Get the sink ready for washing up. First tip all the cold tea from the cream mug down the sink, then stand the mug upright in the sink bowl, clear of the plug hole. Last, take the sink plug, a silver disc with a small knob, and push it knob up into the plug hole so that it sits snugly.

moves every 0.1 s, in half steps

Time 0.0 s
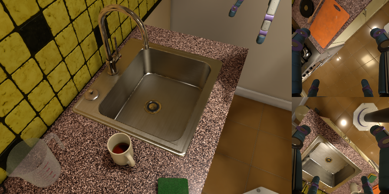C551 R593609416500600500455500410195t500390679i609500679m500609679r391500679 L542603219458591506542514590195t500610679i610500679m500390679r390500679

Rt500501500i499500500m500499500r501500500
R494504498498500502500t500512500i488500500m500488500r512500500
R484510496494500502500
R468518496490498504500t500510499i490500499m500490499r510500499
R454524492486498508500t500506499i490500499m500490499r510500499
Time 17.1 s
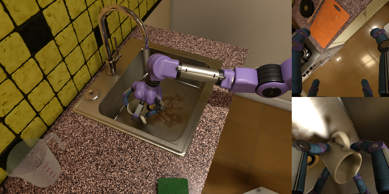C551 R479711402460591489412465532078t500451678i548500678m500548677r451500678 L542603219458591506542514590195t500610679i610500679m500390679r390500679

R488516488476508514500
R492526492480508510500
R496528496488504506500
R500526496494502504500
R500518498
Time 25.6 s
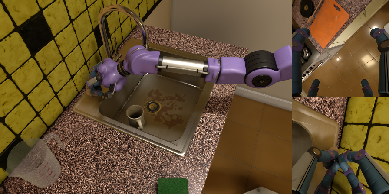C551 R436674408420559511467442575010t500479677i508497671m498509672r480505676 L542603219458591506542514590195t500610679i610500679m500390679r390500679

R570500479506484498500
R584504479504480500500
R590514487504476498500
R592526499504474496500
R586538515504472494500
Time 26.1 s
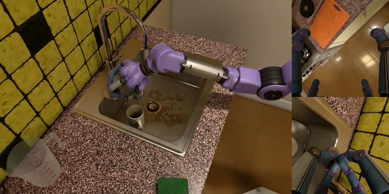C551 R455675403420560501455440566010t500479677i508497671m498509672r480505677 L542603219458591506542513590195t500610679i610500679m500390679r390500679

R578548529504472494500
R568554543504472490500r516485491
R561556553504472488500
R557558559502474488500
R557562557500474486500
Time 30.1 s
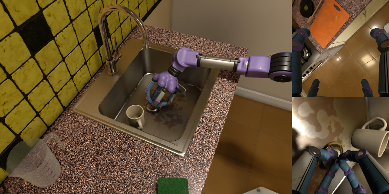C551 R496725422445574462417453529014t500477677i510497671m497512672r476507678 L542603219458591506542514590195t500610679i610500679m500390679r390500679

Rr498499500
hold
hold
R500496500
R500490500t500498501i501500500
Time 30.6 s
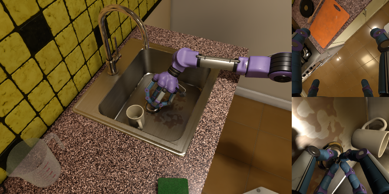C551 R496725421445574462417453529017t500477676i511497671m497514672r474506678 L542603219458591506542514590195t500610679i610500679m500390679r390500679

R500480500t500495501i512501504m502510503r496497500
R498470502t500497502i513502506m502511505r498496501
R496458502t500486502i524502506m502522505r486496501
R494446504t500475501i531501504m501530504r475497501
R494436508t500476500i528501502m501528502r476498500
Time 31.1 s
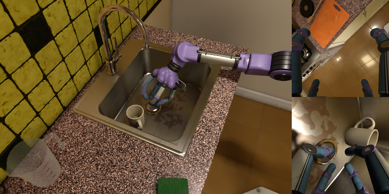C551 R495716422444574463417452529056t500460679i536499678m499536678r461501679 L542603219458591506542514590195t500610679i610500679m500390679r390500679

R490428512500500502500
R490420512i509500500
R492414512500498502500
R494418512500498502500t500499500
R496428510500498502500
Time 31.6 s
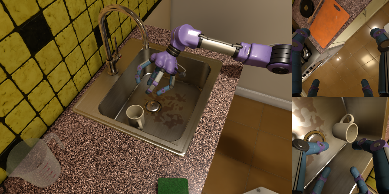C551 R493696425443574463418451528089t500446679i555500679m500554679r446500678 L542603219458591506542514590195t500610679i610500679m500390679r390500679

R498440510500498502500
R500448508500498504500
R500462506
R502472504
R500484502
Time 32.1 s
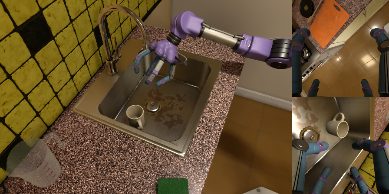C551 R493682427442573462418449527089t500445679i555500679m500554679r446500678 L542603219458591506542514590195t500610679i610500679m500390679r390500679

hold
hold
hold
hold
hold
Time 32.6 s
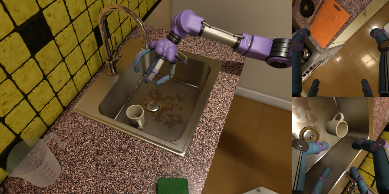C551 R493681427442572462418449528089t500445679i555500679m500554679r446500678 L542603219458591506542514590195t500610679i610500679m500390679r390500679

hold
hold
hold
hold
hold
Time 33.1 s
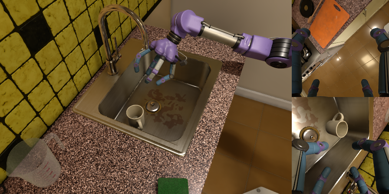C551 R493681427442572462418449528089t500445679i555500679m500554679r446500678 L542603219458591506542514590195t500610679i610500679m500390679r390500679

hold
hold
hold
hold
hold
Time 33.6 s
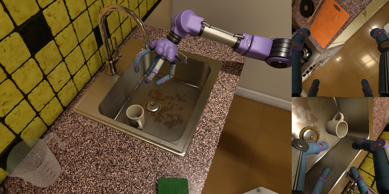C551 R493681427442572462418449528089t500445679i555500679m500554679r446500678 L542603219458591506542514590195t500610679i610500679m500390679r390500679

done
